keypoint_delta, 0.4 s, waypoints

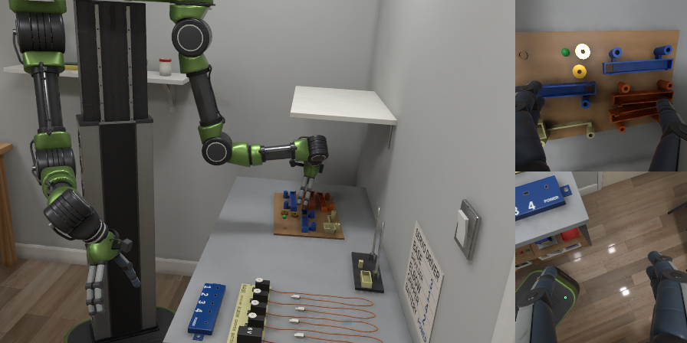R -294 651 944, 29 93 -22, -37 -11 -92, 126, tips 0 -75 146, 12 74 147, -12 74 147. L 216 658 1668, -13 98 17, 19 -14 97, 126, tips 0 87 138, 12 -86 139, -12 -86 139. Base. Camera 1556, 2 33 94, 100 -5 0

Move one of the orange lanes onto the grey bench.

R500499499500500500500500500 L546513611430511471490481463t500501499i500499500m500499500 B499500500
